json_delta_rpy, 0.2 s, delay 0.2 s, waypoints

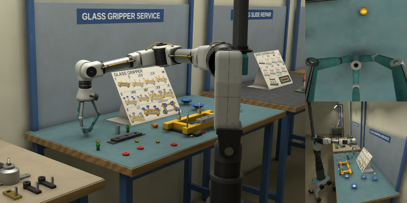R 646 -380 34, -1 0 -100, 93 37 -1, 17, tips 0 -15 199, 13 7 199, -13 7 199. Base. Camera 87 1610 618, 12 -97 -21, -99 -13 2

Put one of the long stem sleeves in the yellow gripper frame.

{"arm": {"position": {"x": 0.0, "y": 0.1, "z": 0.2}, "rotation": {"roll": 0.0, "pitch": -0.5, "yaw": -0.5}, "grip": 0.02, "thumb": {"thumb_x": 0.0, "thumb_y": 5.0, "thumb_z": -1.4}, "index": {"index_x": -7.0, "index_y": -4.0, "index_z": -2.6}, "middle": {"middle_x": 8.9, "middle_y": -4.0, "middle_z": -2.9}}, "base": {"forward": 0.2, "left": -0.3, "turn_left": 0.0}}
